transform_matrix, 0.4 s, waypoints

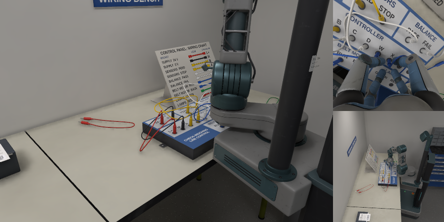R 390 -73 915, 0 1 -100, 3 -100 -1, 28, tips 0 -24 157, 26 0 158, 0 23 158, -23 0 158. Base. Camera -371 663 1317, 79 -46 -41, -50 -86 0
matrix: 1.000 0.030 0.002 0.390 0.030 -1.000 0.005 -0.073 0.002 -0.005 -1.000 0.915; gripper: 0.028; thumb: 0.000 -0.024 0.157; index: 0.026 0.000 0.158; middle: 0.000 0.023 0.158; ring: -0.023 0.000 0.158
base: 0.000 0.000 0.000

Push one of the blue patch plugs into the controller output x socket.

matrix: 0.998 0.056 0.007 0.391 0.056 -0.998 0.002 -0.076 0.007 -0.001 -1.000 0.966; gripper: 0.022; thumb: 0.000 -0.020 0.156; index: 0.021 0.000 0.156; middle: 0.000 0.017 0.156; ring: -0.018 0.000 0.156
